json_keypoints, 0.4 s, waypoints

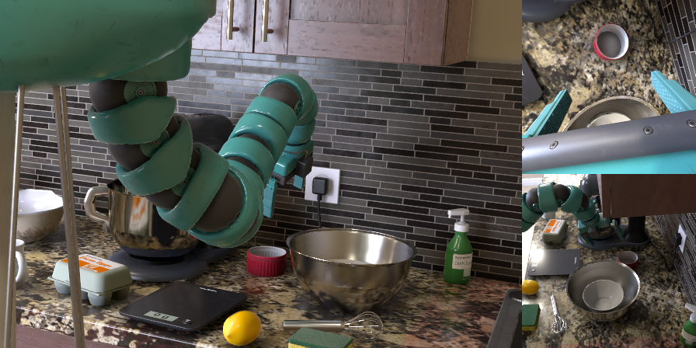R 775 -314 198, 44 12 -89, 84 -41 36, 110. Camera -912 -490 570, 97 13 -19, 14 -99 5
{"arm": {"points": [722.7, -327.6, 305.2, 720.6, -287.3, 174.9, 829.8, -340.3, 221.6]}}

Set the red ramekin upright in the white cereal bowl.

{"arm": {"points": [762.2, -294.4, 252.4, 792.0, -230.2, 136.6, 858.5, -334.4, 165.5]}}
